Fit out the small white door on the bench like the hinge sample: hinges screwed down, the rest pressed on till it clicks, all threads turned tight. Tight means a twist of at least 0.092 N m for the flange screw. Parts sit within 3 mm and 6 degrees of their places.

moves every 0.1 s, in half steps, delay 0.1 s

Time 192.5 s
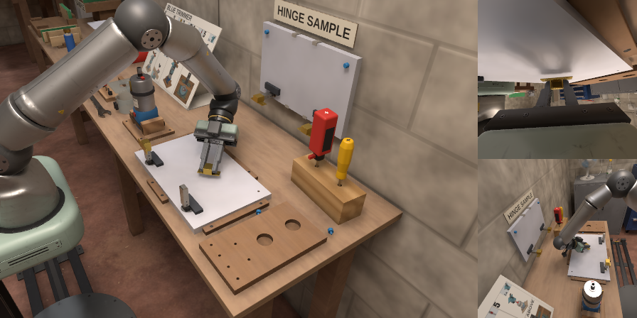C536 R480645438479557421597500475022e453550430

R500514500
R500506500
hold
hold
R500500500500500500510
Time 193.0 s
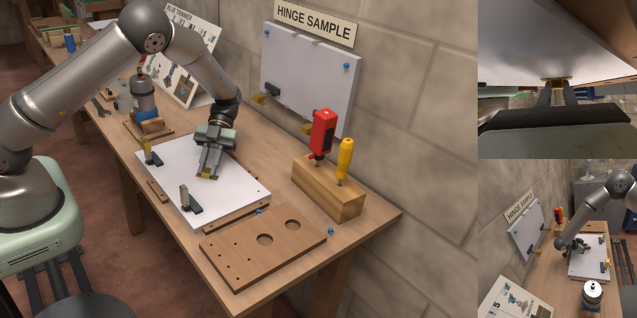C536 R479647438478557421596500473022e454552430

hold
hold
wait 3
R501496502
R502492506
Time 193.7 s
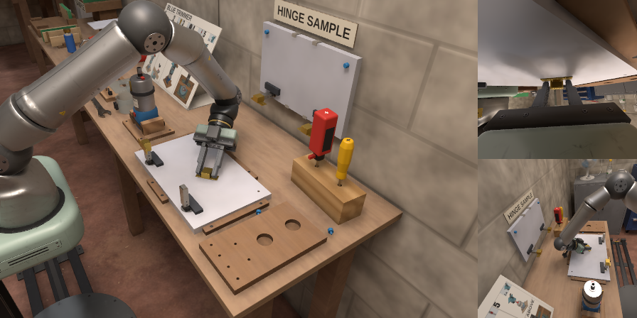C536 R479647438478557421596500473032e454552430

R504478513506500498500
R507466521513500496500
R504468520530500490500
R502480514550500486500
